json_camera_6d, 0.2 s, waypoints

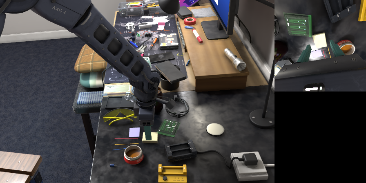R 43 137 1087, 9 80 59, -9 60 -80, 64. Camera 800, -9 -80 -59
{"arm": {"position": [0.043, 0.137, 1.087], "rotation": [0.992, -0.015, -0.129, -0.094, 0.599, -0.795], "gripper": 0.064}}

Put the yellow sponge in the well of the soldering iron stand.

{"arm": {"position": [0.044, 0.146, 1.093], "rotation": [0.992, -0.016, -0.129, -0.094, 0.599, -0.795], "gripper": 0.064}}
